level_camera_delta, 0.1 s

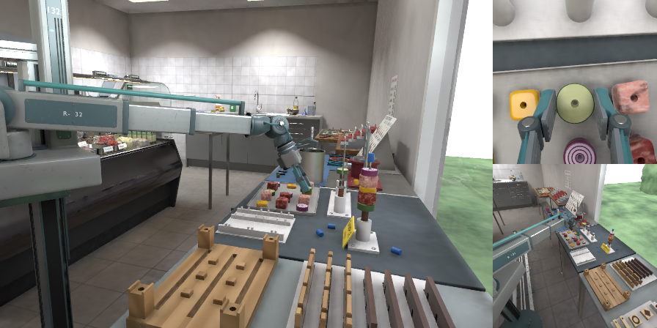R 213 297 1106, 48 87 -14, -30 0 -96, 37. Base. Camera 1167, 1 20 98, 100 -3 0

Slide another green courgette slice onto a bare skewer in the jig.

R499438499500500500497 B500500500
